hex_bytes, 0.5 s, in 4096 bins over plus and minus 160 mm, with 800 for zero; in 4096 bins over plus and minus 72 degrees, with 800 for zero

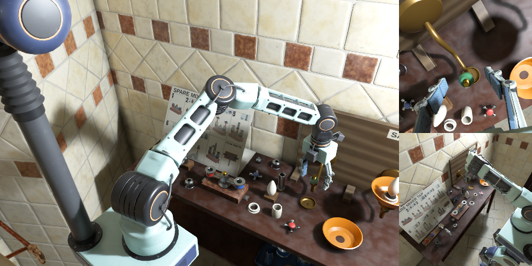R 373 870 837, 7 100 5, 63 0 -78, 82. Camera 991, -4 61 79, 100 6 0

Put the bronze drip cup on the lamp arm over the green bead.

7DD81065C80A8D67CA674
